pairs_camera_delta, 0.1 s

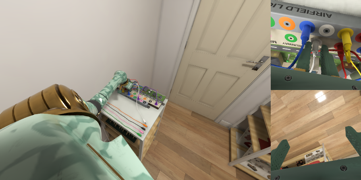R 449 301 -35, 0 74 67, -64 -51 57, 110. L -52 -2 854, 25 44 86, -79 -43 44, 19. Base. Head 50 42. Camera 622, 0 -74 -67

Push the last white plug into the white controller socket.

R: position x=+0 y=+0 z=+0 | L: position x=-4 y=-6 z=-13 rotation rx=-0.1 ry=+0.0 rz=+0.0 | base forward=+0 left=+0 turn_left=+0.0
